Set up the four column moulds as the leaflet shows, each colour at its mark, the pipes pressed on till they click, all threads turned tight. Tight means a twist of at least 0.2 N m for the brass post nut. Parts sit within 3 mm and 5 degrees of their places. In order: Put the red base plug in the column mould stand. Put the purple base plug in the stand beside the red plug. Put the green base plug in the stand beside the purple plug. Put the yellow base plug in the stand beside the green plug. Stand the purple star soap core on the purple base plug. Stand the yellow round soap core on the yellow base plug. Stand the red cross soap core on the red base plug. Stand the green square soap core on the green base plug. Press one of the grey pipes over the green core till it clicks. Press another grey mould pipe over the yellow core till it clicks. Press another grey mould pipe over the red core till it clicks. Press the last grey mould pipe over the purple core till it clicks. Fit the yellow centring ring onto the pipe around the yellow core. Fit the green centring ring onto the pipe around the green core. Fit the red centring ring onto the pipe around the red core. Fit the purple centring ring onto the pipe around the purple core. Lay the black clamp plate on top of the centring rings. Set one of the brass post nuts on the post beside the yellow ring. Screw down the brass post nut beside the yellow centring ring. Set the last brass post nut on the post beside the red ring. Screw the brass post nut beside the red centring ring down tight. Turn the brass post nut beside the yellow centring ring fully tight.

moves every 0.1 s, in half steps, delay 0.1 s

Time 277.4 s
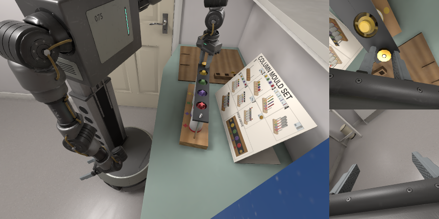C546 R393722343410537476491539592110e415640345 L553607432500600500445500584033e557512487

hold
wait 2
L500486500
L499470501
L499458507500498500500
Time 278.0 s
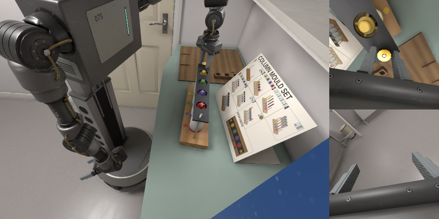C546 R393722343410537476491539592110e415640345 L553606432500600500445500584033e556510488

L500458517499496501500
L503474544495490506500
L506500569492482512500e479518595
L514538587488474516500e476550618
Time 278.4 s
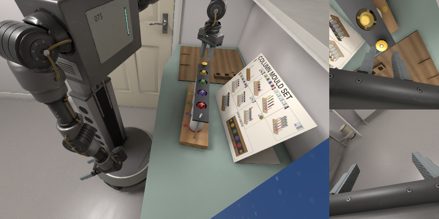C546 R393722343410537476491538592110e416640345 L553599437497600497441501581033e553510500

L520566590482466519504e472578622
L524588583477460522500e467610625
L530594573474456522503e458612614
L546592562472452521500
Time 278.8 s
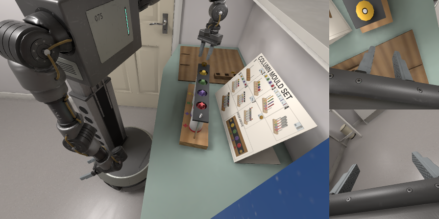C546 R393722343410537476491539592110e416640345 L558615456484596479420501561039e546529525

L564582555469452518500
L583566546466452515500
L602552538466452512503
L618536529465452508500
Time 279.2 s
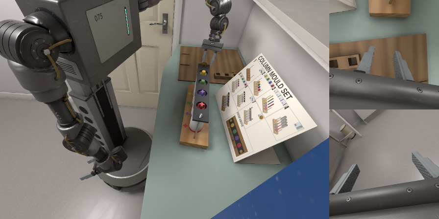C546 R393722343410537476491539592110e416640345 L571629466484588456406500534042e540542535

L629526523465452505500
L634520519466454504500
L633518516469458501500
L624520515473466497500
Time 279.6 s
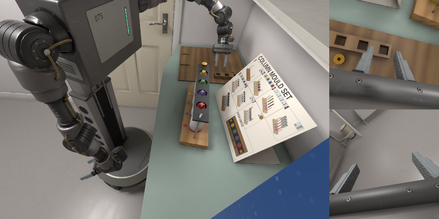C546 R393722343410537476491539592110e416640345 L597634471498574433400499502042e543551531

L608524511479472496500
L572524505486482498500
L541522497491490497500
L517510494496496499500
